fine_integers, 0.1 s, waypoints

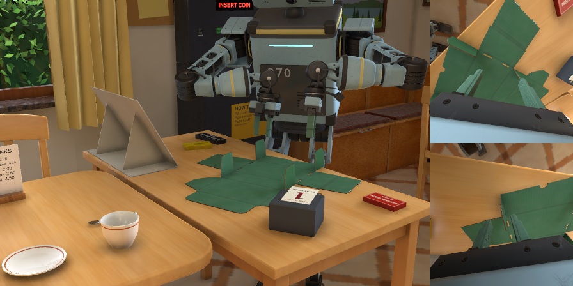R 296 -71 97, 20 -4 -98, 24 97 1, 40. L 468 143 150, 22 -2 -98, 97 8 22, 78. Base. Camera 2043 402 541, -90 -34 -26, -35 94 -1
29634,-7083,9695,3619,29122,-274,4000,46837,14324,15025,20036,21746,1998,7763,0,0,0

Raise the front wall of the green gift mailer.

29727,-7018,9698,3615,29246,-255,4000,48078,13393,15332,22814,18153,2390,7763,-81,-20,-3
